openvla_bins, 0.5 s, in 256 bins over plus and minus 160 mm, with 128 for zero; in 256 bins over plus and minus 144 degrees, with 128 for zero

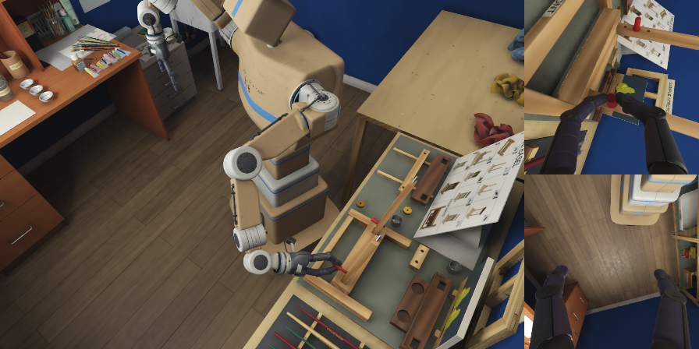R -342 -360 1285, 7 61 79, 51 66 -56, 126, tips 0 -74 146, 0 74 147. L 212 264 1012, 96 11 27, 26 -73 -63, 8, tips 0 12 146, 0 -12 146. Base. Camera 1100, -6 -61 -79

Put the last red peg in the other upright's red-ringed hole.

128 128 128 128 128 128 255 128 128 128 128 128 128 132 130 127 128 128 128 0 128 128 128 128 128 128 128 128 128
